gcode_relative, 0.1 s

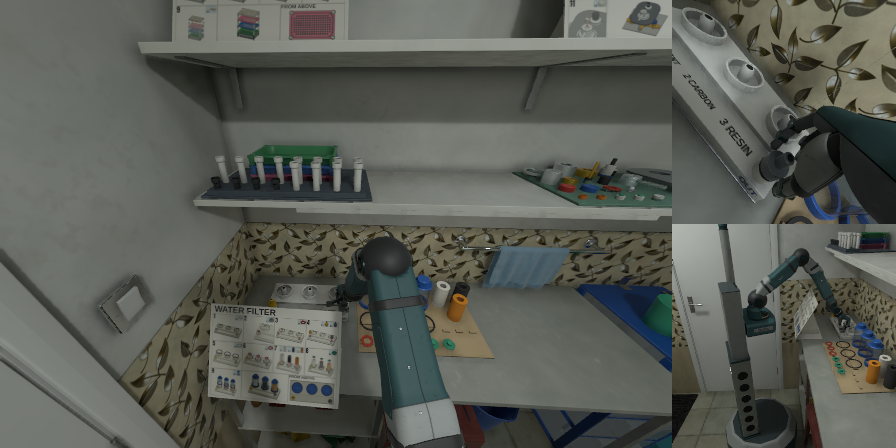R 641 -52 72, 0 0 -100, 99 -12 0, 19, tips 0 23 125, 29 69 126, 7 45 70. Base. Camera 27 149 847, 83 -23 -50, -27 -96 0

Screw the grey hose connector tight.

G91 G1 X0.0 Y0.0 Z0.0 A0.0 B0.0 C0.0 S6.6
M100 (thumb) 2.5 2.3 0.1
M100 (index) -1.9 -2.9 -0.5
